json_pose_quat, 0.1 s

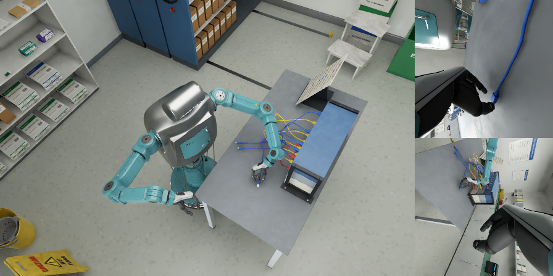R 515 -270 1190, 65 0 -76, 1 100 1, 14, tips 15 26 124, 15 68 126, 6 44 74. L 500 183 832, 46 -41 -79, 79 59 15, 15, tips 15 -26 124, 15 -68 125, 6 -44 74. Base. Camera 954 -395 2526, -45 27 -85, 62 78 -9
{"right": {"position": [0.515, -0.270, 1.190], "rotation": [0.348, 0.005, 0.938, 0.003], "gripper": 0.014, "thumb": [0.015, 0.026, 0.124], "index": [0.015, 0.068, 0.126], "middle": [0.006, 0.044, 0.074]}, "left": {"position": [0.500, 0.183, 0.832], "rotation": [0.317, 0.443, 0.835, -0.079], "gripper": 0.015, "thumb": [0.015, -0.026, 0.124], "index": [0.015, -0.068, 0.125], "middle": [0.006, -0.044, 0.074]}, "base": [0.000, 0.000, 0.000]}

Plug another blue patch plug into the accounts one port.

{"right": {"thumb": [0.016, 0.027, 0.124], "index": [0.015, 0.067, 0.125]}, "left": {"position": [0.503, 0.184, 0.820], "rotation": [0.316, 0.443, 0.835, -0.079]}}
